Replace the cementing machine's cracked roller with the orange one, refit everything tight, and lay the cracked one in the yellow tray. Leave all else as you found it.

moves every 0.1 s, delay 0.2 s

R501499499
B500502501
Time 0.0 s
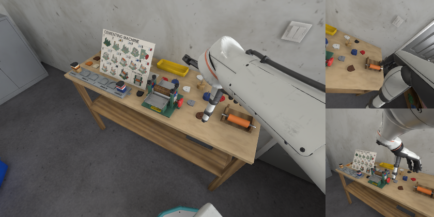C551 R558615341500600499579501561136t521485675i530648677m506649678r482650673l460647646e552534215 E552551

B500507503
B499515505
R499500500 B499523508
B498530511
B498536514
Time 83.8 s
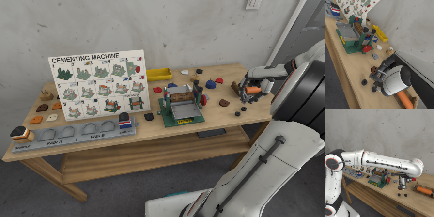C546 R605628383497600500433498574013t522549676i533584678m508583678r486561579l469559572e562543290 E490546

R498531500
R498516499
R498505499
hold
hold
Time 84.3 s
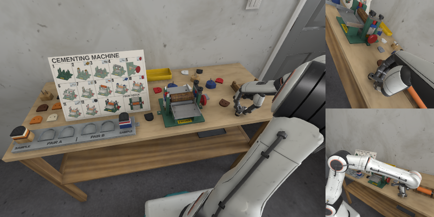C546 R605645383498600500433498574013t522549676i533584678m508583678r486561579l469559572e565545293 E490546

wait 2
R500500500t500510497i499494498m500495498
R500501500t500503499i500498499m500498499
Rt500499500i500501500m500501500
Rt500499500i500502500m500502500
R499500499t500499500i500502500m500502500
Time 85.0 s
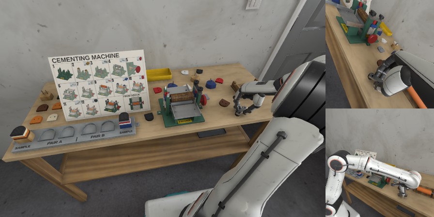C546 R605645384498600500433498574014t521548676i533584678m508583677r486561579l469559572e565545293 E490546

R499496499t500498500i500503500m500502500
R499482499t500494500i500505500m500506500r500499502l500499502
R500467500t500493500i500506500m500507500r500496505
R500455500t500495500r500497508l500499506
R499449499i501503500m500503500r500499505l502496506
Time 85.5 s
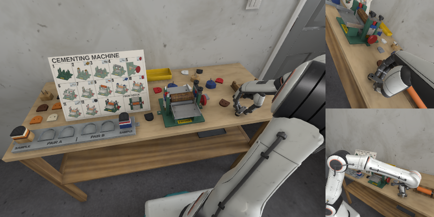C546 R604643383498600500433498574021t521545677i533588678m508587678r486560580l469559572e564544292 E490546

R495446499499499500500r500500503l501498508
R488449500498497499500r500500503
R475456501497492498500l500501504
R461465501496488497500r500500503
R451478501496486496500r500500503l501500502
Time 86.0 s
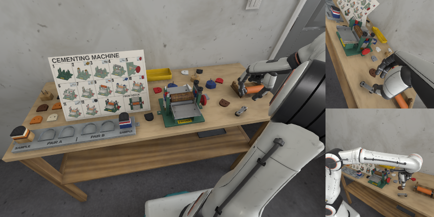C546 R602616384499600500432499573032t521540676i534593678m508593677r486557588l469556582e559542288 E490546

R446488501496485495500r500500503
R444494501495484495500r500500503
R444495501495483495500
R443496501496483495500
R443496501497483495500
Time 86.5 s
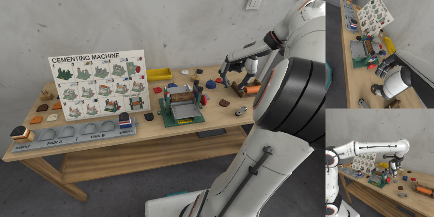C546 R578605384509599494416510553032t521540676i534593678m508593678r486557593l470556585e550539286 E490546

R443496500498484495500
R443496500498484495500
R444496500498484494500
R445495500499484494500
R445495499500484495500
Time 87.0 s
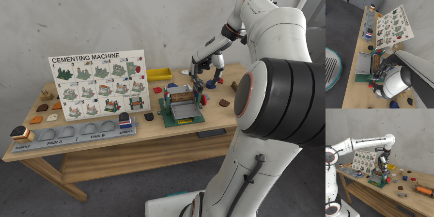C546 R548603384523597493406524524032t521540676i534593678m508593678r486557594l470556585e542538285 E490546

R445496499500484495500
R447499499500484495500
R450503499500485495500
R462514499500489497500
R475525499501493498500
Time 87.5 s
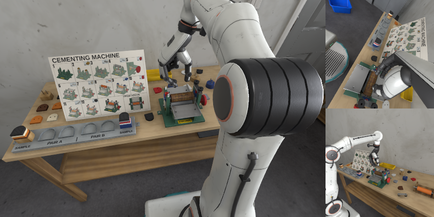C546 R519601385536593502407536494032t521540676i534593678m508593678r486557594l470556585e536539288 E490546

R488533499501496498500
R497533499501499497500
R501530499501500497500
R501525499501500497500
R503515499
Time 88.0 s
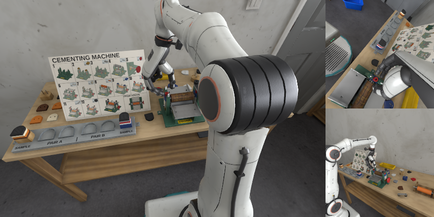C546 R507614385543590507412544483032t521540676i534593678m508593678r486557594l470556585e532540290 E490546

R505505500
R506499500501500501500
R505499500501500501500
R505498500500500505500m501499500
R506496500499500508500i499498500
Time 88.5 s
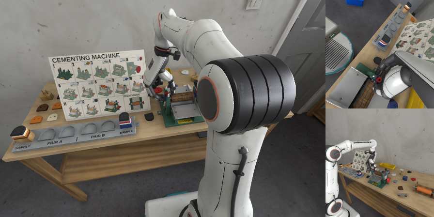C546 R509622385546589507413546484033t521540676i534594678m509594678r486557594l470556585e531540290 E490546

R507495500498500510500m500498500
R506495500498500511500i499496500m500497500
R506495501498500511500m500496499
R506495501498500511500
R506495501498500510500i500495499m500495499
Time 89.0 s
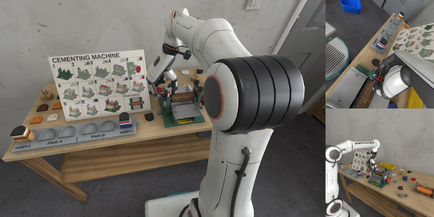C546 R509620385532595505407533483034t521540676i534596679m509596679r486557594l470556585e534540290 E490546

R506495500498500510500
R506496500498500510500i499495498
R506496500498500511500i499495498m499495498
R506496500498500511500
R506497500498501510500
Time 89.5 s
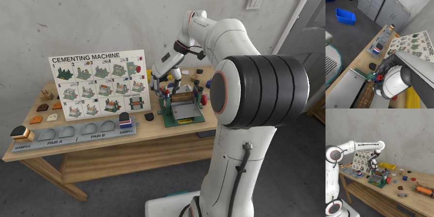C546 R510619385513599502403513482033t521540676i534595679m510595679r486557594l470556585e537540292 E490546

R505498500i500495499m500495498
hold
R503498500500500500500m500495497
hold
Ri499495499
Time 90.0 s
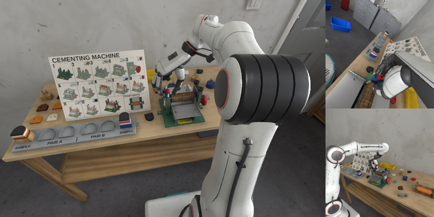C546 R510618385499600499402499482033t521540677i534594678m509594679r486557594l470556585e539541294 E490546

hold
Rt500505500i499498500m500499500
Ri500499500m500500501
Ri500499500
Rt500504500
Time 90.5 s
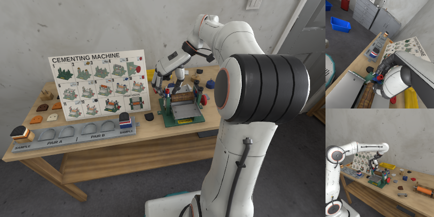C546 R510618385499600499402499482031t521542677i534594679m509595678r486557594l470556585e539541294 E490546

Rt500504500m500499499
hold
Rt500503500
Rt500503500
Rt500503500
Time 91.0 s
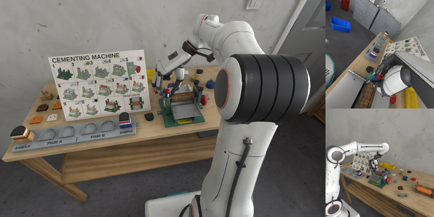C546 R511617385499600499402499482026t522548677i534595679m509596678r486557594l470556585e539541294 E490546

Rt500503500
Rt500503500
Rt500503500
Rt500503500
Rt499503500
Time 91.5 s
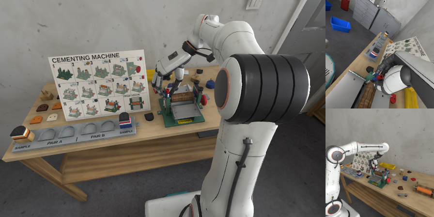C546 R511617385499600499402499482022t522553677i534595679m509596678r486557594l470556585e539541294 E490546

Rt499503500
Rt500502499i499495499m500497499r500500499l500500499
Rt501506497i499492498m500495498r500500496l500500497
Rt501510496i499490498m499493498l501500496
R502495499r500500496l501501496
R502486499r500500496l501501496
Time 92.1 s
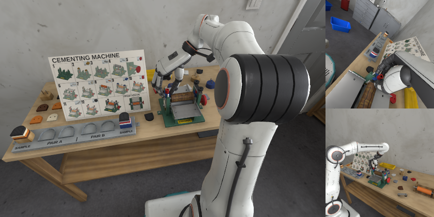C546 R511617385499600499402499482018t522555676i534595679m509596678r486557591l469556583e539541294 E490546

R502479500r500500496
R502477500m500494498r500501496l501501497
R501481499i499493498r500501496l500501497
R500490499
Rr499501496l500501497
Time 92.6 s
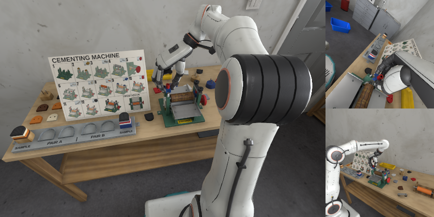C546 R511609386499600500402499482018t521555676i534593679m509594678r486558584l470558577e539541293 E490546

hold
Rt502511497r499501497l500501497
R498496495r500502498
R494489487
R487490477500500499500
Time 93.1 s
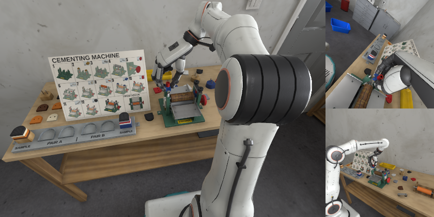C546 R511608385499600499402499482018t521555676i534593678m509594678r486559580l469559573e539541294 E490546

R482505468500501498500
R479519463500501498500
R479525463499501499500
R481528467499501499500
R484533472
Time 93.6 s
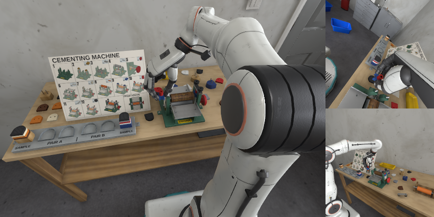C546 R502611371502600499401502483018t521555676i534593678m509594678r486560579l469559572e537537281 E490546

R488536478
R492538484
R494540489500501500500
R497539495
R500536498
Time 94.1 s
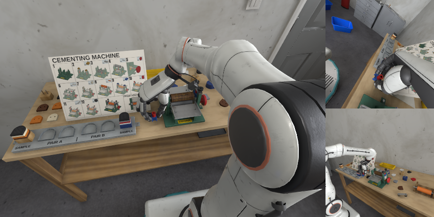C546 R495630359504600498401503484018t521555676i534593678m509594678r486560579l469559572e537536271 E490546

R501530499
R501521499
R500509500
R501502500
hold
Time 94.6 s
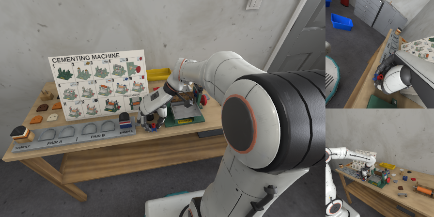C546 R495646357504600498401504485018t521555676i534593678m509594678r486560579l469559572e536536276 E490546

hold
Rt501506498i499496499m500497499
R500501500t500501500i500499500m500499500
Rt500499500i500501500m500501500
Rt500499500i500502500m500502500
R501500500t500499500i500503500m500503500
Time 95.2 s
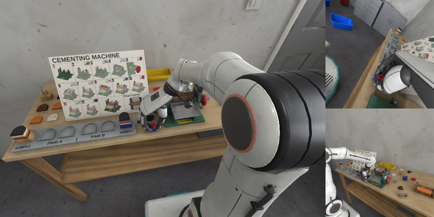C546 R495646358504600498401503485019t521553677i534593678m509594678r486560579l469559572e536536276 E490546

R501496499t500498500i500504500m500503500
R500483499t501489500i500508500m500508500r500498503l500499502
R500468500t500487500i500504500m500505500r500498509l501497508
R501456500t500489500i500500499m500501500r500498508l500499506
R501448500i500496500m500496500l500499503
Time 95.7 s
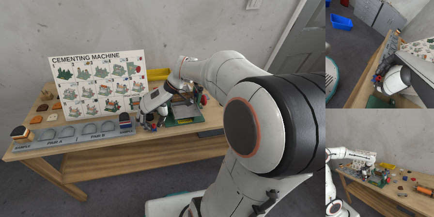C546 R495642357504600498401503485033t521546677i534600678m509601678r486559581l469558574e536536275 E490546

R501445500i500495500m500495500r500500503l501498504
R502446501499502500500m500496500r500500503
R507455505499514500500m500497500r500500503l501499504
R514468511499528500500m500498500r500500503
R519482515500538500500r500500503l500501502
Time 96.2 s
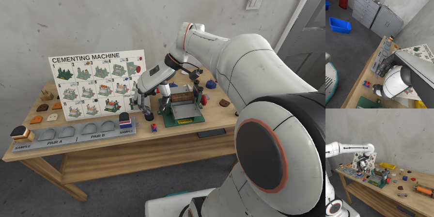C546 R495614358503600499401503488036t521538677i534595678m509597678r486557590l470555582e537536267 E490546

R522492517500544501500
R522498517501544501500
R521498516502541500500
R519497514502538499500
R517497513502535499500
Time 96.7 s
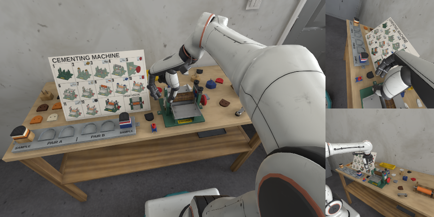C546 R505608367500600495419503558036t521538677i534595678m509595678r486557594l469556584e538536253 E490546

R516498513502533499500
R515498512502531499500
R515498512502531499500
R515498512502530499500
R515498512502530498500
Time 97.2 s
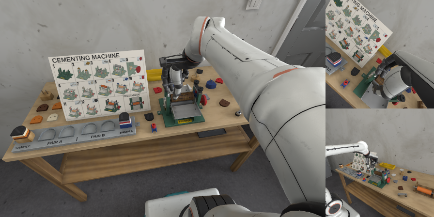C546 R514607374498600495469504595036t521538677i534595678m509595678r486557594l469556585e539538244 E490546

R515498512501531498500
R515498513501532498500
R516498514501533498500
R518498516500538498500
R520498517500542498500
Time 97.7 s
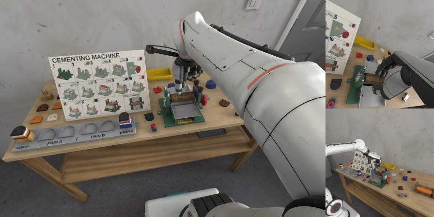C546 R522606380497600498527503596036t521538677i534595678m509595678r486557594l469556585e541538246 E490546

R522498519500545498500
R523497519499548498500
R523498520499548498500
R523499520499548498500
R522501519498547498500
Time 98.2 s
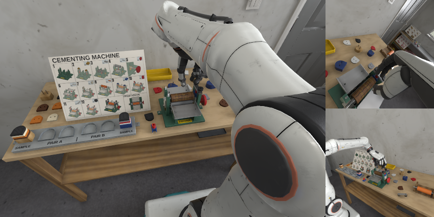C546 R534604390497600500590503544036t521538677i534595678m509595678r486557594l469556585e537536267 E490546

R521503518498545499500
R515512513498532499500
R508523507498516499500
R503520501499505499500
R501509499
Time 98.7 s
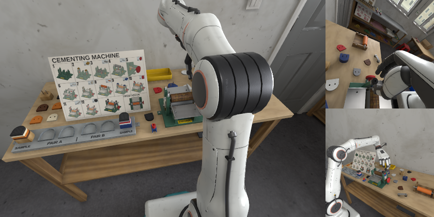C546 R544609398499600500596501471036t521538677i534595678m509595678r486557594l470556585e530544301 E490546

R500500499500500500500
hold
Rt500502500i500499500m500499500
Rt500506500i500495500m500495500
R501499499
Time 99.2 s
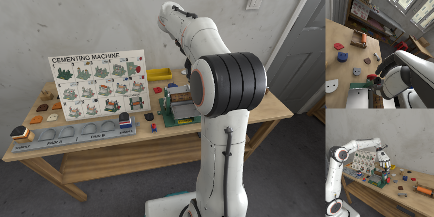C546 R544611398500600499595500470036t521538677i534595678m509595678r486557594l469556585e530544302 E490546

Rt500505500i500495500m500495500
Rt500505500i500495500m500495500
Rt500500499i500495500m500495500
Rt500499500i500495500m500495500
Ri500495500m500495500
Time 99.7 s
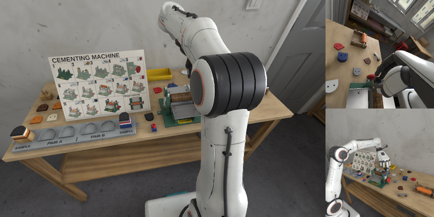C546 R544611398499600499595500470022t521544677i534587678m509588678r486557594l469556585e530544302 E490546

Ri500495500m500498500
Ri500494500m500500499
Rt500504499i500499499m500498499
Rt501516496i498494497m500492497r500500498l501500498
Rt502525492i497490495m499488495r500500496l501501496
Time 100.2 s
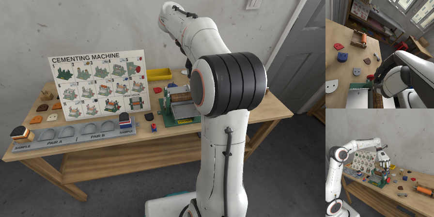C546 R544611398500600499595500470019t521542677i534581679m509585678r486557594l469556585e530544302 E490546

Rt502523493r500500496
Rr500500496l501501496
R500498498500487500500i498490497r500500496l501501497
R501497498500468500500r500500496l500501497
R501497498501457500500t502524492i498488496m500488495r500501496l500500497
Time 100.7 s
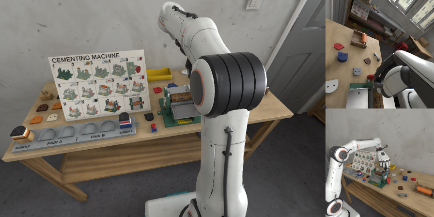C546 R544612398500600499596500472015t521546676i533581677m508583677r486557588l470557579e530544302 E490546

R500497498501454501500t501528490i498487495m500487494r499501496l500501497
R500497498501453501500t501531489i497486495m499486494r499501496l500501497
R501498498502451500500r499501496l500501497
R501498498503454500500l500501497
R501498497502461501500r500502498
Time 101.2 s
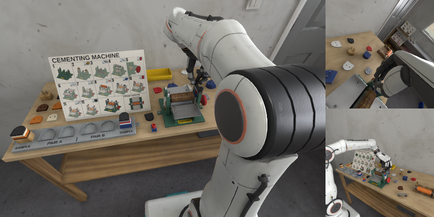C546 R544611399499600497586502551014t522546676i534581678m508583677r486558582l469559574e535537279 E490546

R501498497502465501500
R502498497502468501500
R502498498502472501500
R502499498501475500500
R502499498501475500500
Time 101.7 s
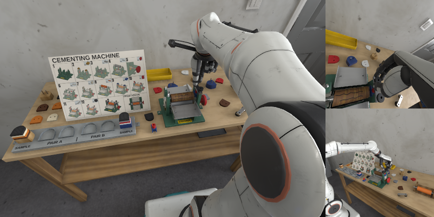C546 R544611399499600498533502594014t522546676i533581678m508583678r486560580l469560572e537536264 E490546

R502499498501474501500
R503499499501474501500t500529490i497485494r500501499
R503499499500474501500
R502498499500474501500
R502498499500472501500
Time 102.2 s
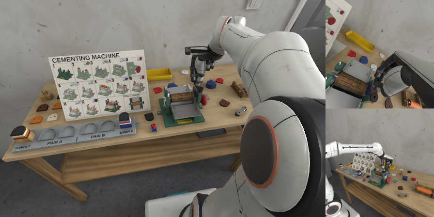C546 R544611399500600499486501599014t522546676i533581678m508583678r486561579l469560572e538536264 E490546

R503499499500470501500
R503499500500469501500
R503498500500466500500
R502498500500462500500
R502498500499459501500
